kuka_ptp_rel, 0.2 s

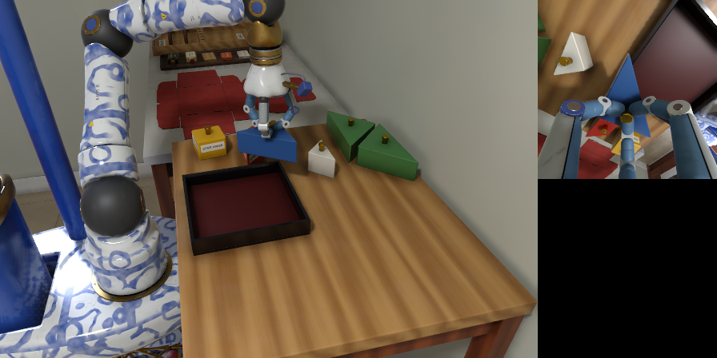R joints -91 47 -118 108 41 96 143, 375 94 982, 2 0 -100, -99 -11 -2, 7, tips 0 -13 132, 10 6 132, -9 6 132. Torso joints 364. Base. Camera 208 -649 1384, 18 81 -56, 97 -23 -2

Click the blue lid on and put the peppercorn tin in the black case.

PTP_REL {A1 -0.21, A2 1.68, A3 -0.65, A4 5.24, A5 0.95, A6 -2.55, A7 0.34}
GRIP(6.4)
